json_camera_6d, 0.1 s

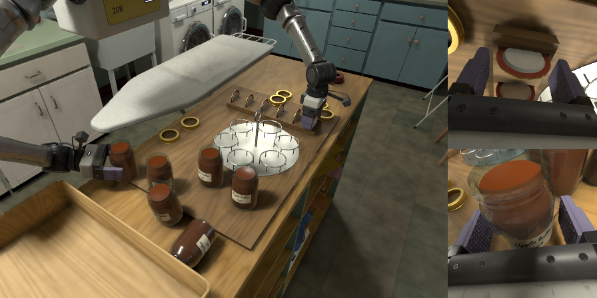R -300 39 901, 98 5 18, 11 62 -78, 88. L 314 -107 1104, 0 78 62, -55 52 -65, 79. Base. Camera 658, 0 -78 -62
{"right": {"position": [-0.300, 0.039, 0.901], "rotation": [0.153, -0.783, -0.603, 0.107, 0.620, -0.777], "gripper": 0.088}, "left": {"position": [0.314, -0.107, 1.104], "rotation": [0.835, 0.345, -0.428, -0.550, 0.519, -0.654], "gripper": 0.079}, "base": [0.000, 0.000, 0.000]}

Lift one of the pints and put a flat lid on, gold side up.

{"right": {"position": [-0.296, 0.042, 0.904], "rotation": [0.157, -0.782, -0.603, 0.106, 0.621, -0.777], "gripper": 0.088}, "left": {"position": [0.313, -0.102, 1.107], "rotation": [0.835, 0.344, -0.429, -0.550, 0.519, -0.654], "gripper": 0.079}, "base": [0.000, 0.000, 0.000]}
